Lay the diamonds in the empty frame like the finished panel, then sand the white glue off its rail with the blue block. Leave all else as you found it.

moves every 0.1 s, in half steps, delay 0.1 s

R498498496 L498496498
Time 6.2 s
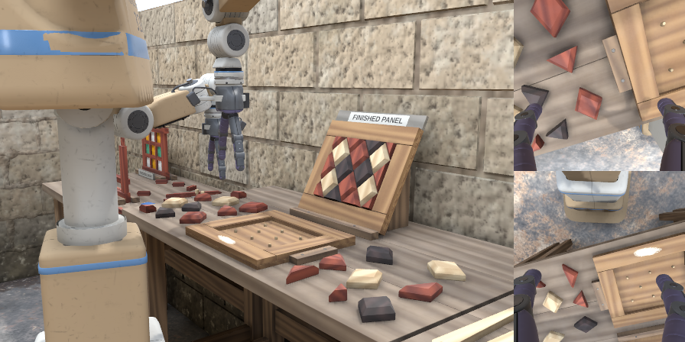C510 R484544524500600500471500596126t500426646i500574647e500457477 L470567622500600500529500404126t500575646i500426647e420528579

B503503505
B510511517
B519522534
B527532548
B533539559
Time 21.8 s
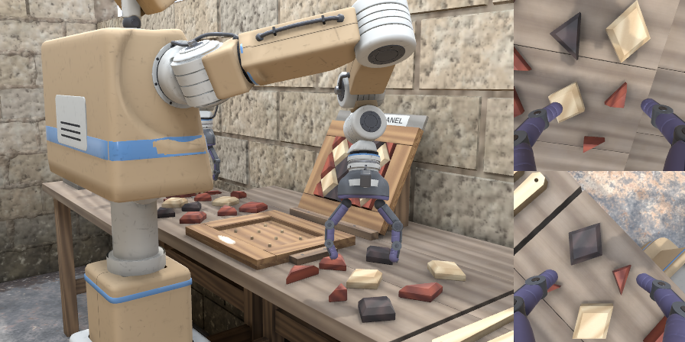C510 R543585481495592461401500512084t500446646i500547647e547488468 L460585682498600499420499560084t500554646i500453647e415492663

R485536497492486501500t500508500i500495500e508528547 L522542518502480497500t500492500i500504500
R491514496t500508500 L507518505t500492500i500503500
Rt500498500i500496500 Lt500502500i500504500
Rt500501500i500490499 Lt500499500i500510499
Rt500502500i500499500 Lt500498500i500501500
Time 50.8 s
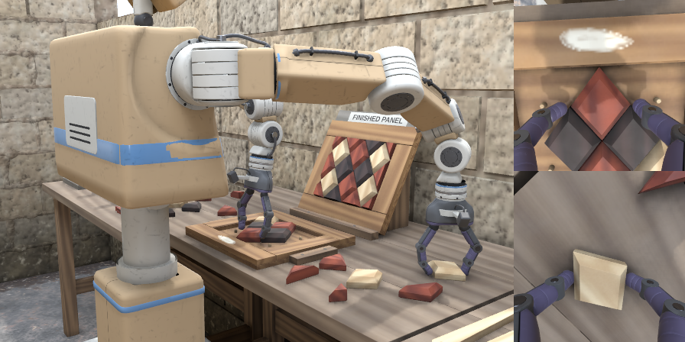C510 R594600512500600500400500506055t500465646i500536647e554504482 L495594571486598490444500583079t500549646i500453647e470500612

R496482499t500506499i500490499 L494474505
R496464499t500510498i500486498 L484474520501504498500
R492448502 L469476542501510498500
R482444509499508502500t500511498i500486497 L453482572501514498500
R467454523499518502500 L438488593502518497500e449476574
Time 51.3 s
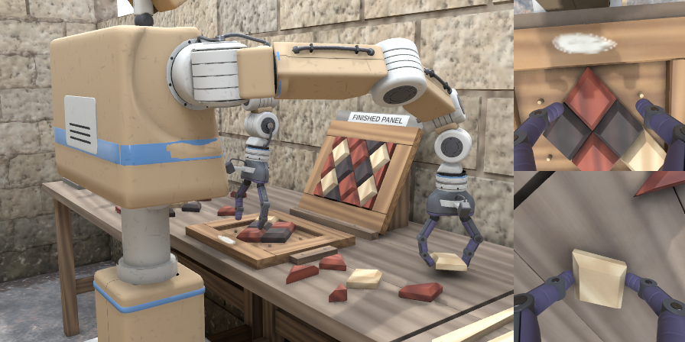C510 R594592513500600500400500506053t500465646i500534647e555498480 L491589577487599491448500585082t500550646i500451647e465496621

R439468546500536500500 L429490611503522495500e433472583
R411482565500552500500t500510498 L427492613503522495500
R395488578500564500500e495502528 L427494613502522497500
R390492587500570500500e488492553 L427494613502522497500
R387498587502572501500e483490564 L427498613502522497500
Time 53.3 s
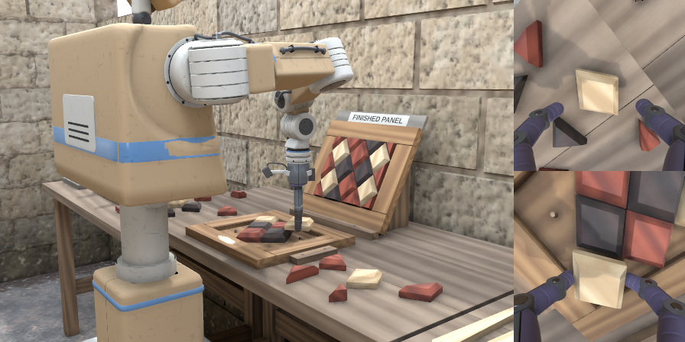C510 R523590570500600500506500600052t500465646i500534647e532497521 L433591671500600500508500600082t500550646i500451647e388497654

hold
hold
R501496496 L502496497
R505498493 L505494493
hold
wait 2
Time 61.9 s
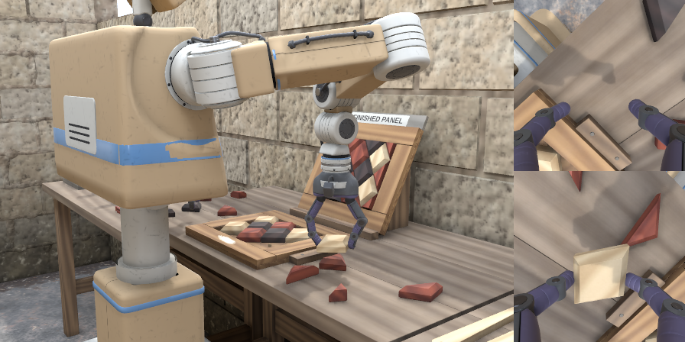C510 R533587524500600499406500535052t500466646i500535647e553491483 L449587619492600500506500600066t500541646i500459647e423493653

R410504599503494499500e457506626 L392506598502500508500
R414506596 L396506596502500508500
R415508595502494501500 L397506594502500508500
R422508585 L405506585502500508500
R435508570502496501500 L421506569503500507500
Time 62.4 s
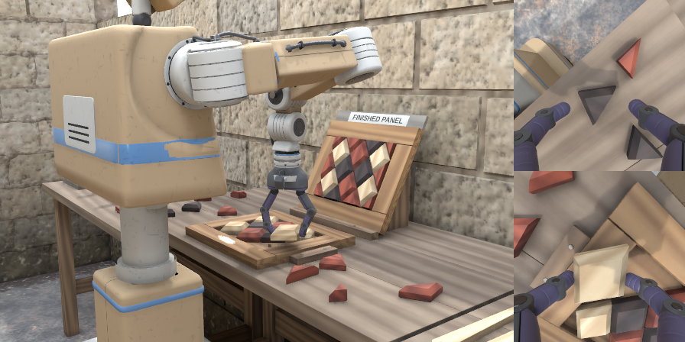C510 R511589550500600500405500531052t500466646i500535647e540494513 L422590644485599499506501600066t500541646i500459647e387497654

R459504545 L448502544504500505500
R481502521 L474500524
R494500505 L492496509503500502500
hold
hold
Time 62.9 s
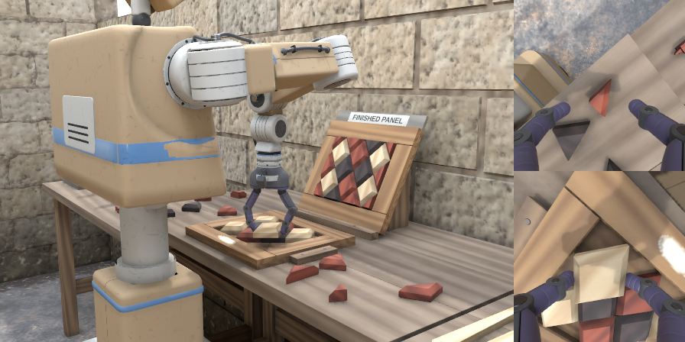C510 R505590557500600500405500530052t500466646i500535647e534496519 L414590651483599501506500600066t500541646i500459647e380499652

L499498497
hold
hold
L502496497
R502498494 L503496495
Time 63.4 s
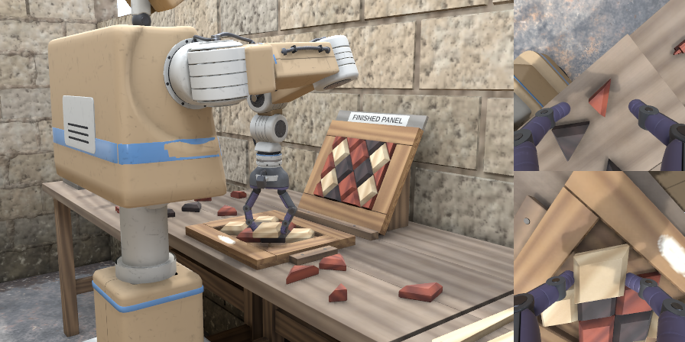C510 R505590557500600500405500530052t500466646i500535647e534496519 L414590651483598501506500600066t500541646i500459647e380499652

hold
L501496496
hold
hold
R499508497 L499508497500502500500t500492500i500508500
R501520496500498500500 L498520496500504500500t500488500i500512500
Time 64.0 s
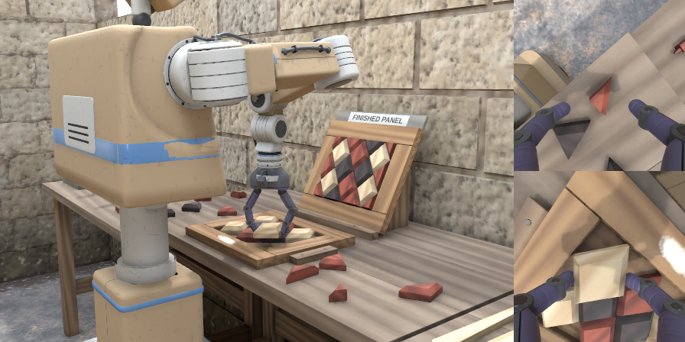C510 R505591557500600500405500530052t500466646i500535647e534497519 L415591651483599501507500600062t500539646i500460647e381499652

R501526496 L498532496500504500500t500489500i500512500e514504505
R499526497 L499536497t500497500i500505500e515502506
R499520497501500498500 L499530497t500497500i500504500
R498514496 L498520496t500497500i500504499
R499506497 L498508496t500500501i500501500
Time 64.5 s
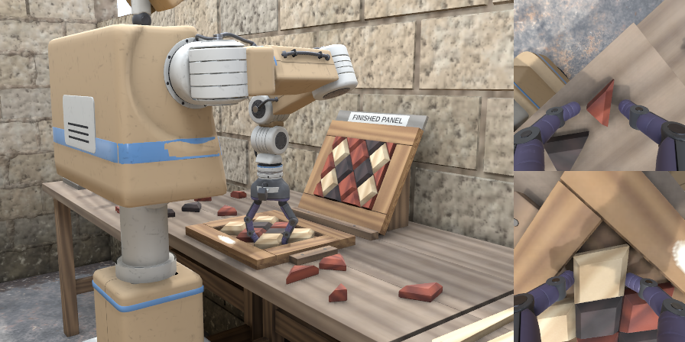C510 R505597556500600500404500529052t500466646i500535647e534501520 L415600651483598501509500600040t500528646i500472646e384501653

Lt500497499i500506499
Lt500501500i500499500
Lt500501500i500499500
Rt500507499i500489498 Lt500496501i500504501
Rt500502500i500496500 Li500504500
Rt500499500i500501500 Lt500495500i500505500
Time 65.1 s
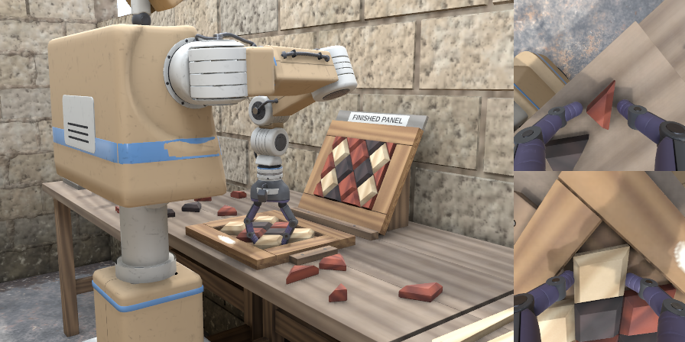C510 R505598556500600500404500529053t500465646i500535646e534501520 L414600651483599501509500600034t500526646i500475647e384501653

Rt500497500i500503500 L499498497500502500500t500494500i500505500
Rt500495500i500505500 Lt500494499i500505500
Rt500494500i500506500 Lt500494500i500505500
Ri500506500 Lt500497499i500504499
Rt500495500i500506500 Lt500498499
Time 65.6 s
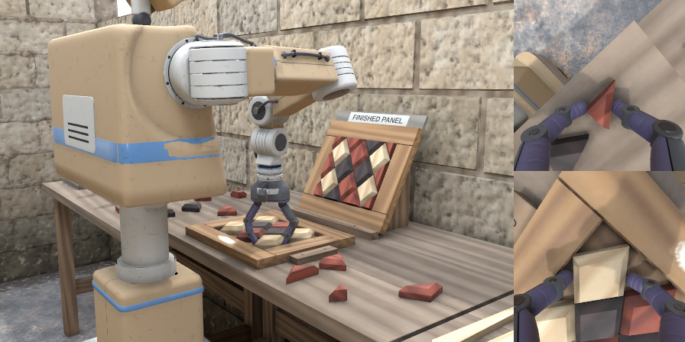C510 R505598557500600500404500529061t500462646i500539646e534501520 L415600651483599502509500600025t500521647i500479647e384501653

Rt500495500
Rt500494500 Li500503499
hold
R501492496t500494501 L499492497
R501484496t500493501i500501501 L499484497
R502466494i500498501 L501464496
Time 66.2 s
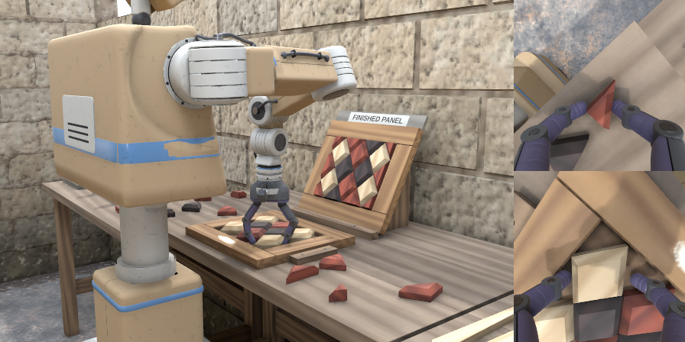C510 R505597557500600500404500529067t500460646i500544646e534501520 L414599651483598501509500600025t500521646i500479647e383500653

R505454489500502500500i500497500 L503448492
R509454472499504502500t500499500e512462482 L510446485500508500500
R520464450497506501500t500503500e527466468 L522454471502518501500
R534476419494510501500t500504500 L548468448502536501500
R545488392491516503500 L568482423499554502500
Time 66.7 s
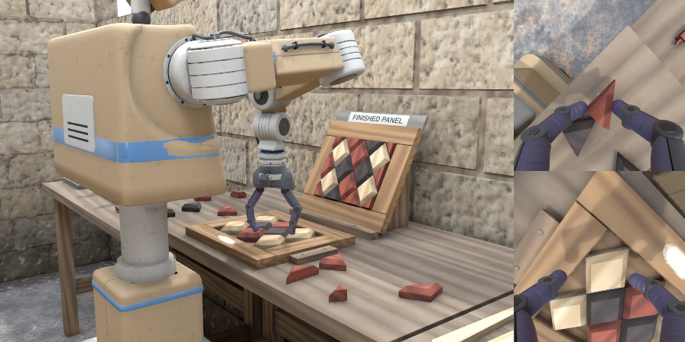C510 R508588549500600499405500532068t500456647i500541647e540493511 L418588647483599504518499598025t500521646i500479647e387496654

R553494374491518503500 L586490404499568502500e652466512
R553498369492518504500 L590494397500572500500e678462491
R555500368491518506500 L590496394500574500500e684474469
R553504369489518505500 L588498393498572499500e675486443
R553506369489518505500 L588504393497572501500e666482420
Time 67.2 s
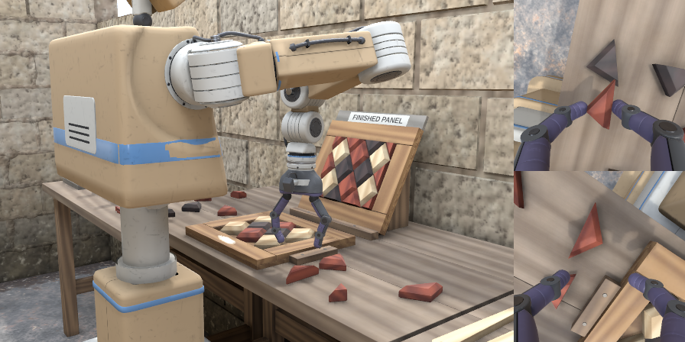C510 R522587517495600492412499547066t500458647i500541647e554493481 L441587622488598514573499569025t500521646i500479647e433489649

R552508371491516503500 L590506394498574499500e647490402
R546510384492514504500 L589508396498574499500e618504399
R538508402493514503500 L587508398498572499500e593510406
R523504438494510501500 L577506410498564499500e569508414
R512502469 L564506425498554499500
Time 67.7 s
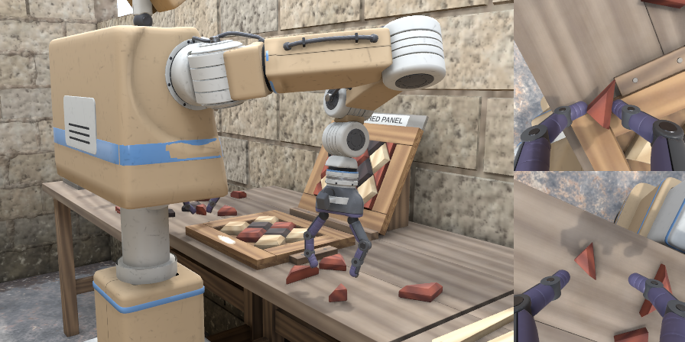C510 R535590486490599487419499559066t500458647i500541647e554495451 L465589595498598518600501509025t500521646i500479647e464489622

R504498491 L541504455498536499500
L521502476498520499500
L506500492
L501498498499502497500
hold
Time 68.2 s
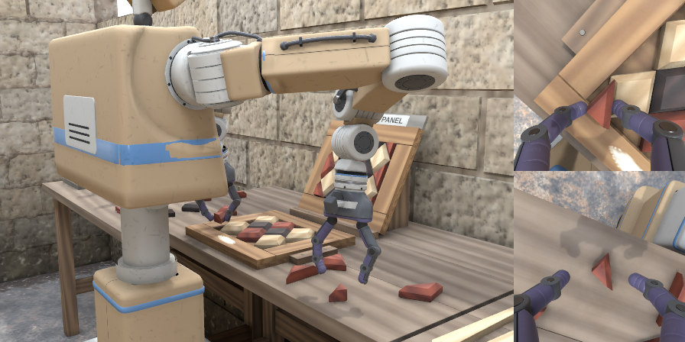C510 R536590484490599486420500560066t500458647i500541647e553495450 L473590586502598517599501485025t500521646i500479647e468490615

hold
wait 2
R496498502 L496498502
R495498504 L494498505
R495496504
hold
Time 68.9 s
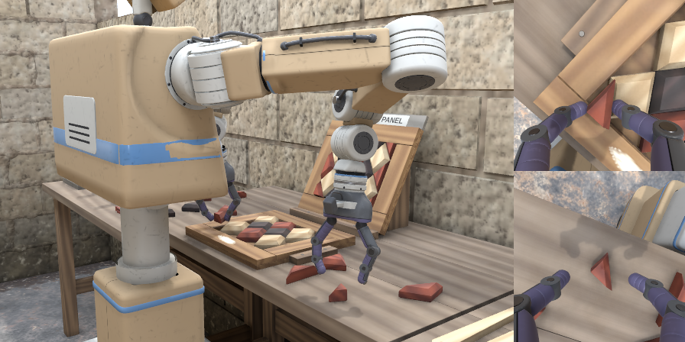C510 R536590485490599486420500560066t500458647i500541647e554495450 L473590586503598517599500485025t500521646i500479647e467490616

hold
R497500501t500501499i500499500 L496498499
R497508501t500512499i500488500 L497502498
R497520501t500512500 L495506497500502500500
R496530499t500507500i500493500 L496508499
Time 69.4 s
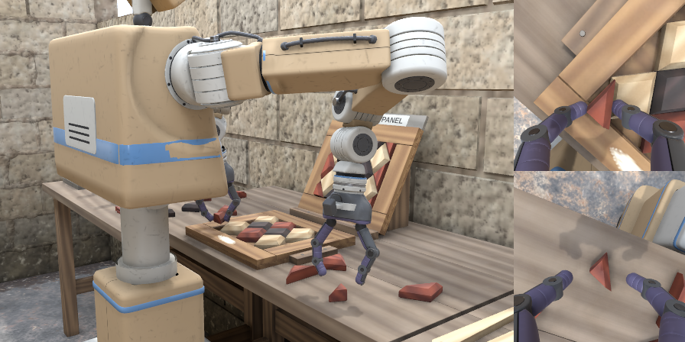C510 R536593485490599486420500560049t500467646i500533647e554496451 L473591586503598517599500485025t500521646i500479647e468491616

R496536499t500502500i500496500 L497506501
R497530501t500503500i500496500 L497502501
R497520501i500496499
R496508502t500501500i500499500
R497500501500500500500t500501500i500499500
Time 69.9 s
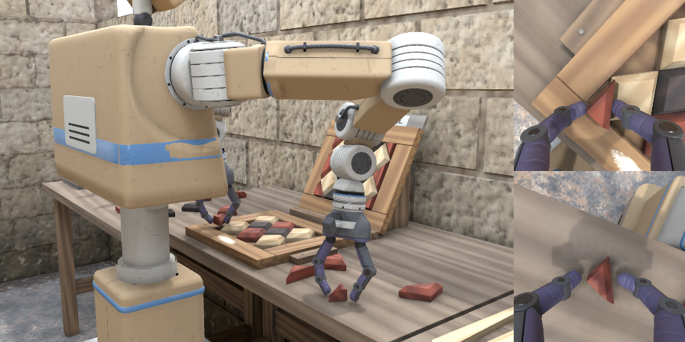C510 R535600485490599486420500560039t500472646i500528646e554501453 L473592586503598517599500484025t500521646i500479647e468492616

hold
hold
Rt500505500i500495500 Lt500499500i500502499
Lt500499500i500501500
Rt500505500i500495500 Lt500502500i500498500
R497498501t500505500i500495500 Lt500505500i500496500
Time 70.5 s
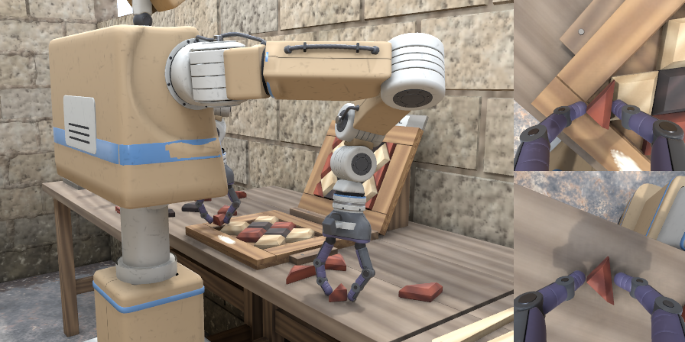C510 R535600485490598486420500560029t500477646i500523646e554501453 L473592586503598517599500484027t500521646i500478647e468492616

Rt500505500i500495500 Lt500508500i500494500
Rt500501500i500499500 Lt500508501
Rt500502499i500497499 Lt500507501
hold
R497494501t500503499i500496499 Lt500505501
R497488501 L497496501t500504500
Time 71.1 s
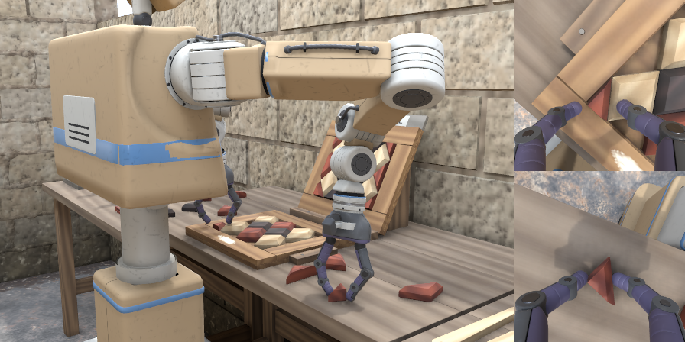C510 R535600485490598486420500560026t500479646i500521647e554501453 L473592586503598517599500484040t500528646i500472647e468492616

R497474501 L497492501
R497454501 L497486501t500501500
R493444507500504500500e497462501 L495482514500494500500t500497500
R486450520500510500500 L490482536500484500500
R472462544500524500500 L485484567500470500500
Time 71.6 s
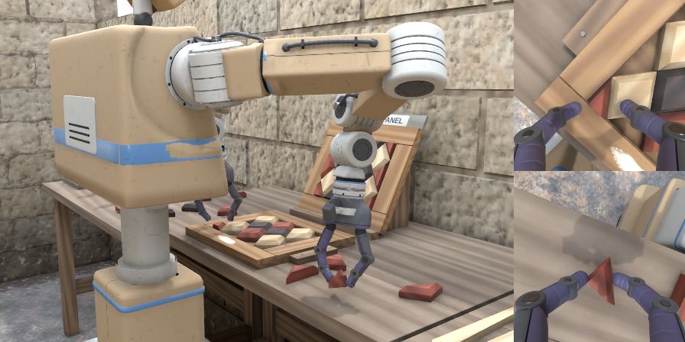C510 R535591486490599487421500561026t500479646i500521647e554494452 L473589588502598517599500487041t500530646i500472647e465489619

R457476573499540502500 L481488601500456500500
R446488596499552502500 L477490622500446500500
R438494608500558500500 L475492631500442500500
R434498610500562500500e496506604 L475494631500442500500
R434502610500562500500 L474496630502442501500
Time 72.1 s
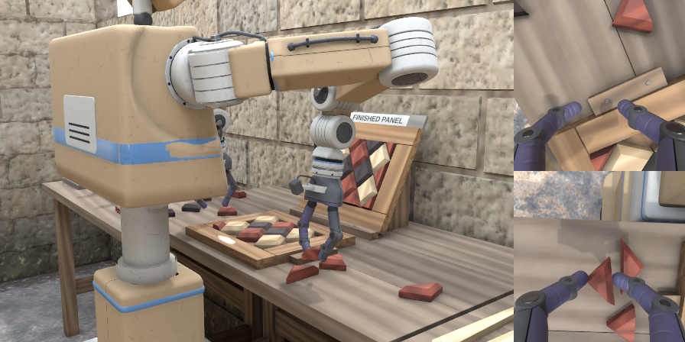C510 R522587508485599491453501588026t500479646i500521647e555494476 L468587617494599516595500532040t500529646i500472647e443487642

R436506611502562501500 L475498631503442499500e421500545
R436508611503562499500 L477500632503442499500e430502535
R438508605503560499500 L476502634503442499500e443512526
R447508592502554501500 L475504631503442499500e465512515
R461506568502540501500 L475504631502440501500e484518509
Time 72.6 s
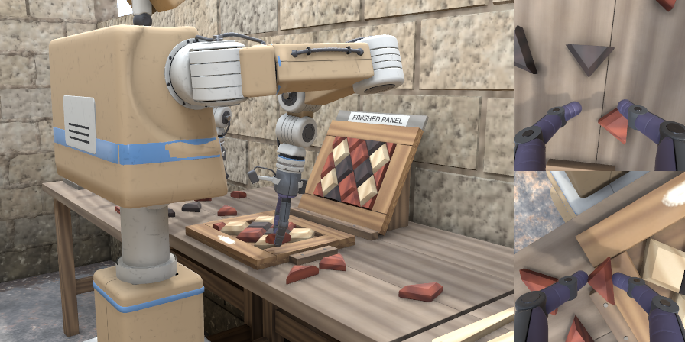C510 R506589538483599500505501600026t500479646i500521647e547499501 L461588653487599511565500576040t500529646i500472647e426489651

R476504539503524499500 L479504633502440501500e502526504
R490500515503512499500 L479504622503446499500e525536495
R498500503 L481504608503452499500e542548488
L486504580503464499500
L494502544503478499500
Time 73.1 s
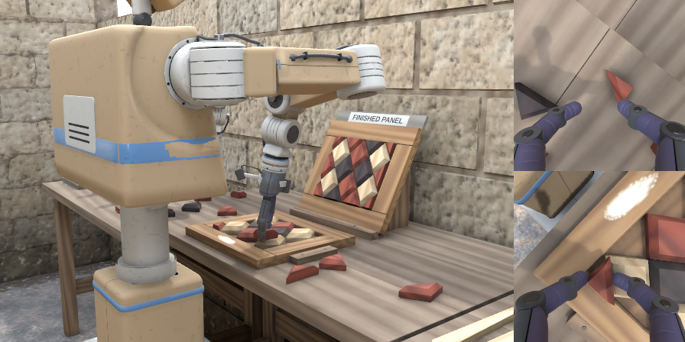C510 R501590546483598504522500598026t500479646i500521647e545501506 L455590685483599502521501598040t500529646i500472647e431498650

L499498516
L499496502503498499500
hold
hold
hold
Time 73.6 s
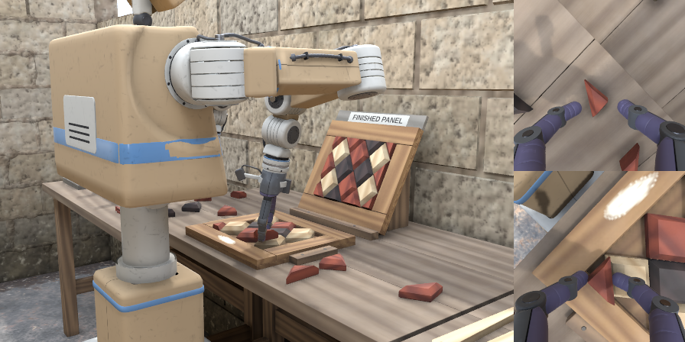C510 R501590546483598504522500598026t500479646i500521647e545501505 L455590690483599502514500599040t500529646i500472647e433500649

hold
R501498496 L501496491
R502498494 L501496488
hold
R499498494
hold
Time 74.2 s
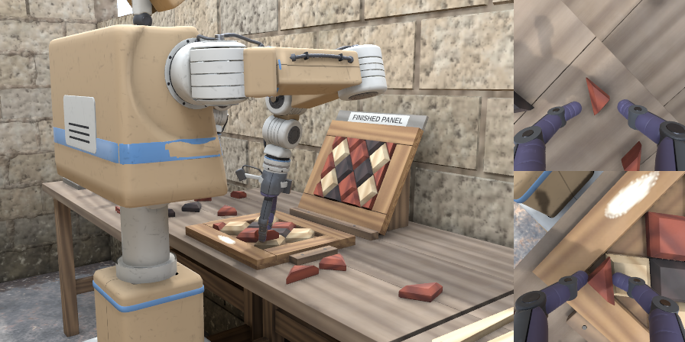C510 R502590546483598504522500598026t500479646i500521647e545501505 L455590689483599503514500599040t500529646i500472647e433499649

hold
R498502496 L497506493
R498506496500498500500 L496520495
R498506496 L496532495
R499506497 L498536496
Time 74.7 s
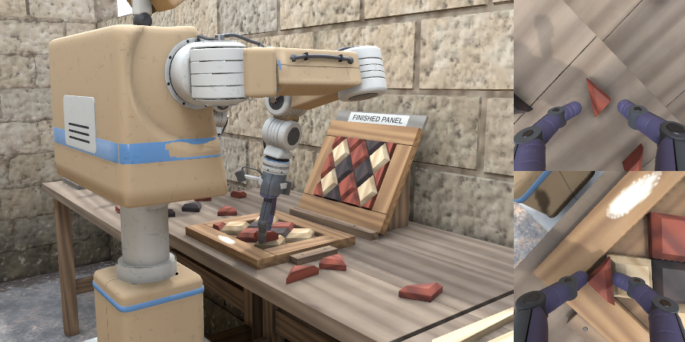C510 R501591545483598503521500598026t500479646i500521647e545502505 L455594689483599502514500599040t500529646i500472647e434502649

L498530496
L498518496
L496508495e512526494
Le511520495
hold
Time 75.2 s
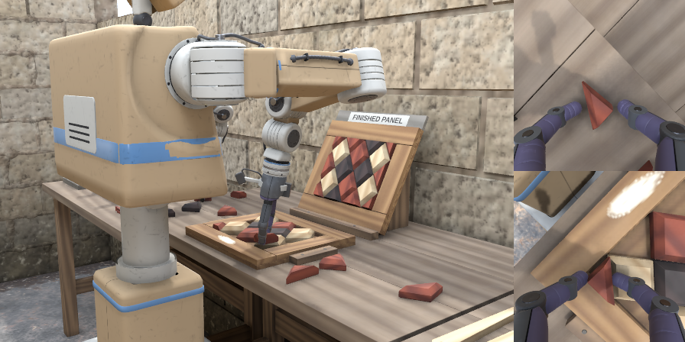C510 R502592545483598503521500598025t500479646i500521647e545502505 L455600689483599502514500599040t500529646i500472647e436508648

hold
Ri500497499 Lt500495500i500505500
Rt500501500i500499500
Rt500499500i500501500 Lt500495500i500505500
Rt500497500i500503500 Lt500495500i500505500
Rt500495500i500505500 Lt500495500i500505500
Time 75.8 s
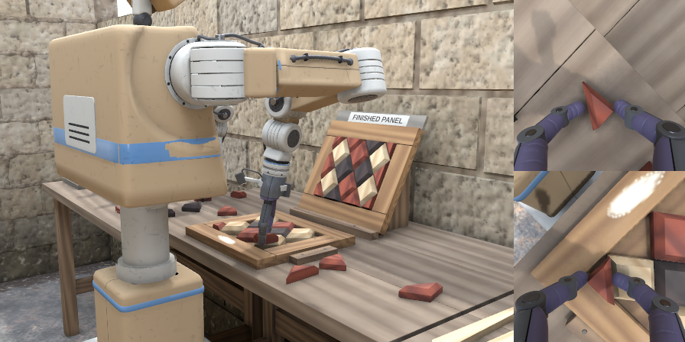C510 R501592545483598503521500598027t500478646i500522647e545502505 L455600689483599502514500599030t500523646i500476647e436508648

Rt500491500i500511500 Lt500495500i500505500
Ri500512500 Lt500499499i500503499
Ri500512501 Lt500499499i500504499
Ri500511501
Lt500497500i500504499
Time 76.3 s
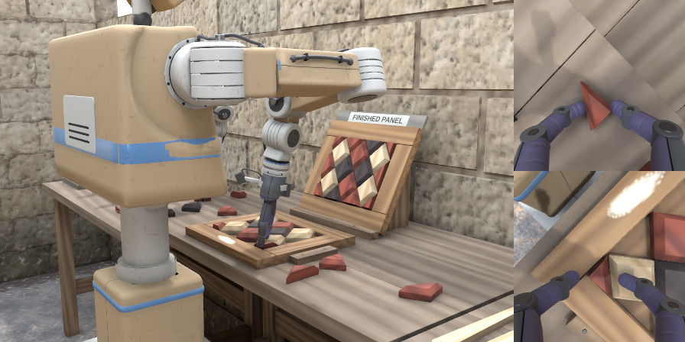C510 R502592545483598504521500598046t500469646i500531646e545502505 L455600689483599502514500599026t500521646i500478647e436508648

hold
R499496497 L498492496
R499492497i500502501 L499482494
R499484494i500498500 L499464494
R502478489500496500500i500495500 L498448492
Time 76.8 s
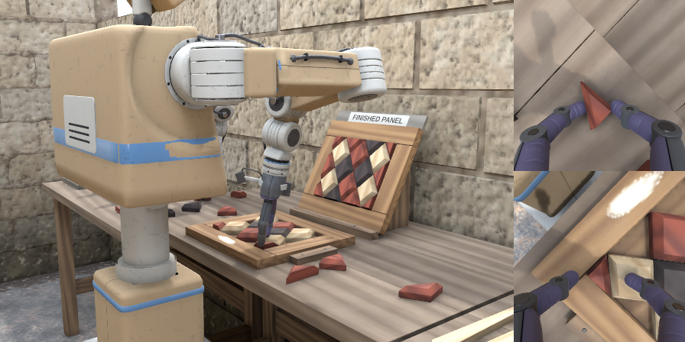C510 R502591545483598503521500598052t500469646i500537647e545501505 L455598689483599502514500599025t500520646i500478647e434505649

R512480472500480500500i500495500 L504446481
R523486448500460500500i500496500 L514454466
R542494415500434500500 L534468441499502502500
R557502389500416500500 L551480416e517480492
R559506385500414500500 L562488399500502500500e527476485
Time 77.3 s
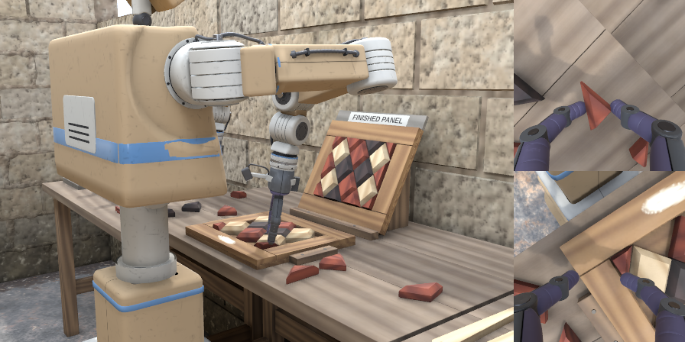C510 R508588532483599498484500599046t500469646i500531647e551497492 L460588681483599503515500599025t500520646i500478647e432497650

R549508397498422499500 L565492392500504500500e538480480
R529506433498446499500e508490464 L566494390e555484470
R516504462497470501500 L567496388497502501500
R506502487 L568498391498502499500
R501502496500496500500 L569504389498504499500e570500448
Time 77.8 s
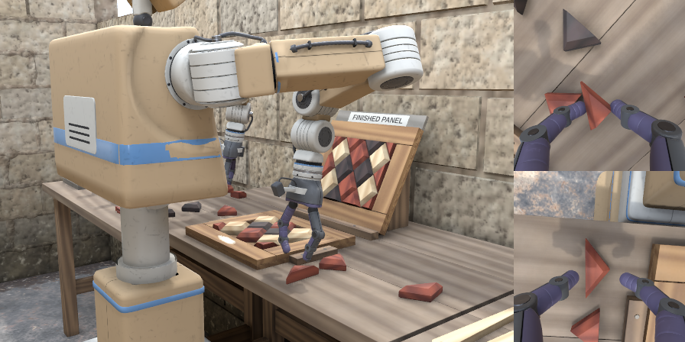C510 R518590513486598489439500579046t500469646i500531647e554495482 L478587653483598503517500598025t500520646i500478647e445493643

R498498499 L570504391e575498437
L570504388500504500500
L569504389
L565508394498504499500e568516416
L560506403e560508413
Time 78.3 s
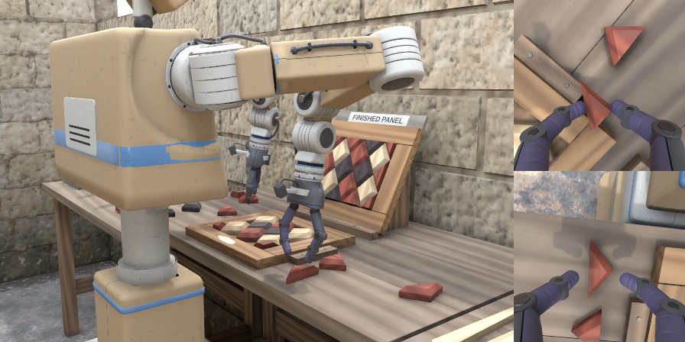C510 R518590512486598489438500578046t500469646i500531647e554496482 L497589624483598504521500598025t500520646i500478647e463495624

L548504419
L532502447500502500500
L515502471
L504500491
hold
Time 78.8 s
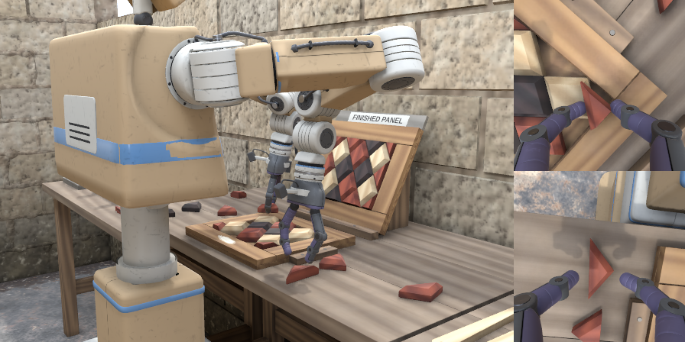C510 R518590512486598490438500578046t500469646i500531647e554495482 L507590608482598504522500597025t500520646i500478647e471497610

hold
hold
hold
hold
L493498503
R496496502 L491498506
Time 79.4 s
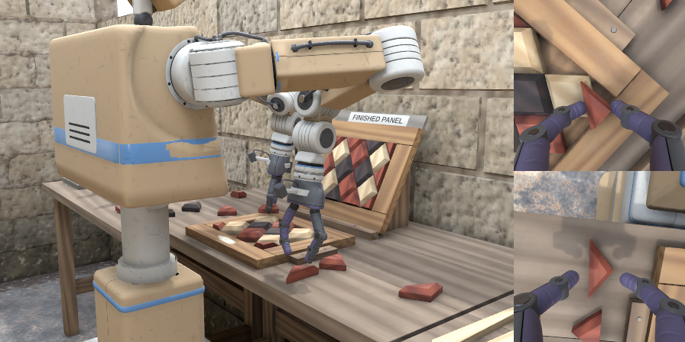C510 R518590512486598490438500578046t500469646i500531647e554495482 L507590608483598504522500597025t500520646i500478647e471497611

hold
hold
hold
L496502502
L495506507500498500500
L497508505
